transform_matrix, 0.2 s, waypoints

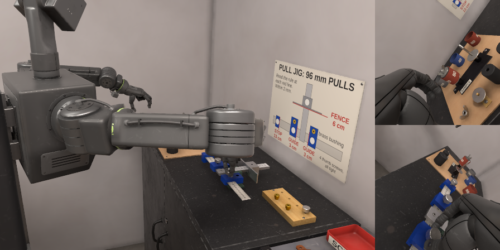R 527 -185 83, 3 0 -100, 31 95 1, 8, tips 12 24 105, 14 53 106, 6 37 59, -8 34 53, -17 33 48. L 513 379 161, 32 12 -94, -90 36 -26, 53, tips 12 -6 104, 20 -72 105, 5 -72 106, -8 -34 56, -18 -33 50. Base. Camera -132 -867 561, 55 77 -33, 81 -58 2
right matrix: -0.952 0.305 0.031 0.527 0.306 0.952 0.003 -0.185 -0.029 0.013 -1.000 0.083; gripper: 0.008; thumb: 0.012 0.024 0.105; index: 0.014 0.053 0.106; middle: 0.006 0.037 0.059; ring: -0.008 0.034 0.053; little: -0.017 0.033 0.048
left matrix: -0.306 -0.896 0.320 0.513 -0.926 0.359 0.119 0.379 -0.221 -0.260 -0.940 0.161; gripper: 0.053; thumb: 0.012 -0.006 0.104; index: 0.020 -0.072 0.105; middle: 0.005 -0.072 0.106; ring: -0.008 -0.034 0.056; little: -0.018 -0.033 0.050
base: 0.000 0.000 0.000

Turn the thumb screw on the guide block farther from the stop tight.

right matrix: -0.951 0.306 0.031 0.527 0.306 0.952 0.003 -0.185 -0.029 0.012 -1.000 0.083; gripper: 0.011; thumb: 0.014 0.021 0.105; index: 0.012 0.056 0.106; middle: 0.006 0.037 0.058; ring: -0.008 0.033 0.054
